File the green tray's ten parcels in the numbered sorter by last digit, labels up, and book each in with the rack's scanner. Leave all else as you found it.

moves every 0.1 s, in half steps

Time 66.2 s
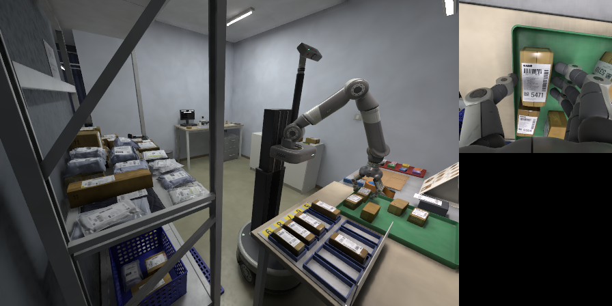C520 R722643486500600500564500423064t500455676i530542678m500542678r470542678e670490493

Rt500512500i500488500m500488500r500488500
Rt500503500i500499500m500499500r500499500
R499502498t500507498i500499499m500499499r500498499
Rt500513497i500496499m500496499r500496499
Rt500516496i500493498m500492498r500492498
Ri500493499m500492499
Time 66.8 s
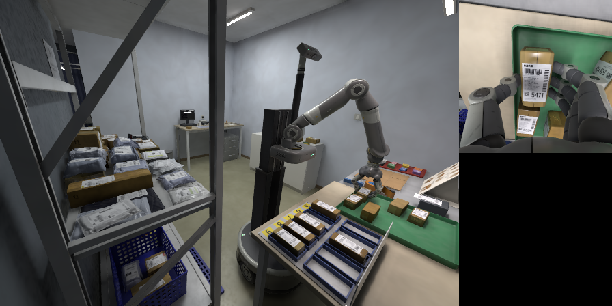C520 R721643486500600500564500423051t500462675i530537678m500536677r470536678e670490493

R499490498t500515497i500491499m500491499r500491499
R498472496
R488448488500498500500
R471430469500494500500r500491498
R453432447500486500500
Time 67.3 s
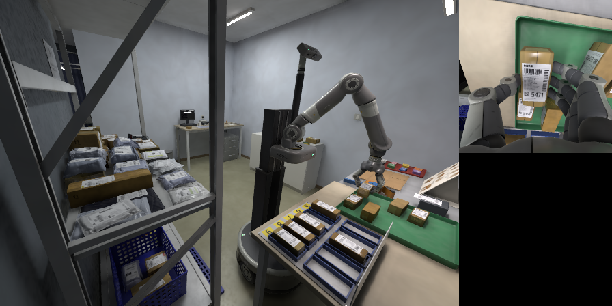C520 R718632482500600500566500424051t500462676i530536678m500536678r470536678e662483493

R433450427500474500500
R424472416501466502500
R422486412501460502500
R420496413501454502500
R419498411500450500500
